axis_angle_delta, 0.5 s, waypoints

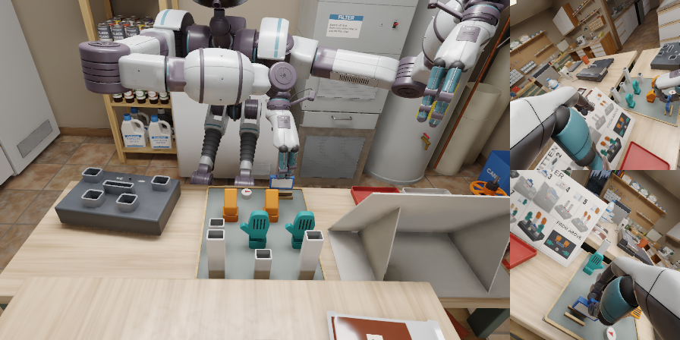R 592 271 105, 6 1 -100, 99 16 6, 2, tips 22 46 152, 33 68 154, 9 68 154. L 621 574 353, 1 0 -100, -91 42 -1, 119, tips 22 14 152, 30 -130 154, 6 -130 154. Base. Camera 1287 248 608, -80 -7 -59, -12 99 5

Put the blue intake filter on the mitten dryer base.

right position: 3.0 -10.6 5.1; rotation: 0.06 0.13 -0.99 2.3; gripper: 0.0; thumb: 0.4 3.1 -1.3; index: -0.3 -1.6 -0.7; middle: -0.1 -1.5 -0.8
left position: 0.0 -0.1 0.0; rotation: 0.99 0.00 0.16 0.1
base: 0.0 0.0 0.0
